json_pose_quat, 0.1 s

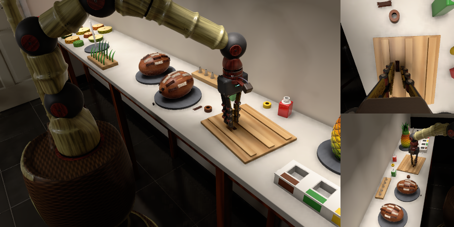R 555 -235 900, 1 0 -100, 100 1 1, 19. Base. Camera 40 -921 1510, 31 77 -55, 89 -44 -11
{"arm": {"position": [0.555, -0.235, 0.900], "rotation": [0.004, 0.704, 0.710, 0.003], "gripper": 0.019}, "base": [0.000, 0.000, 0.000]}

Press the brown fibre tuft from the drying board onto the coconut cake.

{}
